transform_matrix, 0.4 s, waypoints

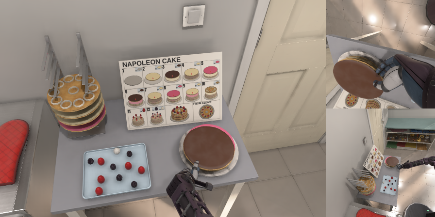R 594 -434 875, 93 -32 -19, -18 6 -98, 18, tips 12 24 104, 20 55 105, 5 55 105, -8 34 56, -18 33 50. Base. Camera 140 -344 1721, 65 4 -76, 5 -100 -1
matrix: -0.330 -0.178 0.927 0.594 -0.944 0.062 -0.324 -0.434 0.000 -0.982 -0.188 0.875; gripper: 0.018; thumb: 0.012 0.024 0.104; index: 0.020 0.055 0.105; middle: 0.005 0.055 0.105; ring: -0.008 0.034 0.056; little: -0.018 0.033 0.050
base: 0.000 0.000 0.000

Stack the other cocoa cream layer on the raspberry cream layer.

matrix: -0.331 -0.177 0.927 0.601 -0.944 0.063 -0.325 -0.437 -0.001 -0.982 -0.188 0.876; gripper: 0.019; index: 0.019 0.055 0.105; ring: -0.008 0.034 0.055
